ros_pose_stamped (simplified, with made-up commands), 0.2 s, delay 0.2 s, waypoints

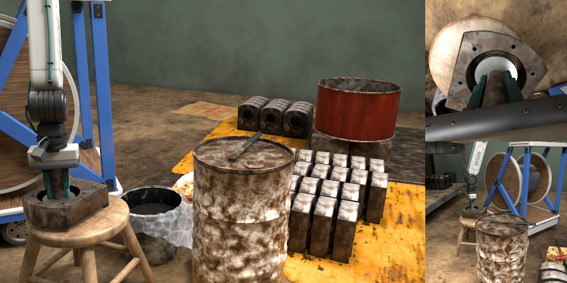R 111 -629 346, 0 0 -100, -98 20 0, 30. Camera 68 -1653 807, 39 86 -32, 91 -41 2
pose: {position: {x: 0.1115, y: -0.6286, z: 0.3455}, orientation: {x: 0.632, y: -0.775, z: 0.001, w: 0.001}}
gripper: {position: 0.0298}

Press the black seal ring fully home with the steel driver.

pose: {position: {x: 0.1119, y: -0.6268, z: 0.3294}, orientation: {x: 0.632, y: -0.775, z: 0.001, w: 0.001}}
gripper: {position: 0.0196}
